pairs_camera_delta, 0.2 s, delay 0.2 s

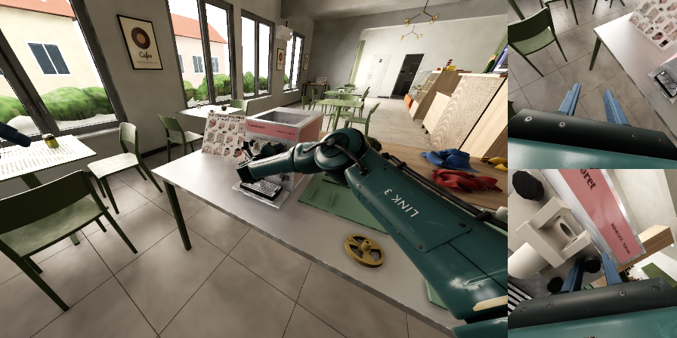R 98 -78 693, 57 -41 71, 32 -69 -65, 34. L -471 -53 319, -13 35 93, 98 -10 18, 43. Base. Camera 526, 0 -86 -50

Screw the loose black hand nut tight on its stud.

R: position x=+1 y=+0 z=+0 rotation rx=-31.3 ry=+22.7 rz=-39.1 | L: position x=+0 y=+0 z=+0 | base forward=+0 left=+0 turn_left=+0.0
